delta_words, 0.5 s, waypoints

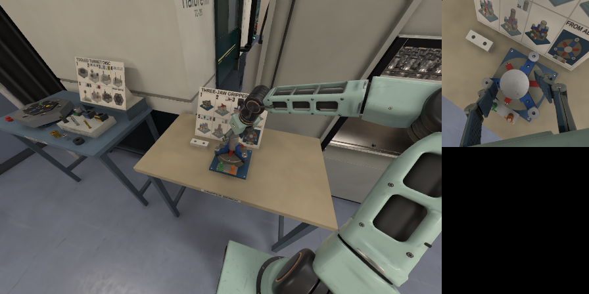R 62 483 515, -19 91 37, 89 -1 46, 80. Base. Head 17 47. Camera 660, 0 73 69, 100 0 0

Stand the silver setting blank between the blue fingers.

R right 20 up 79 near 38 close 1
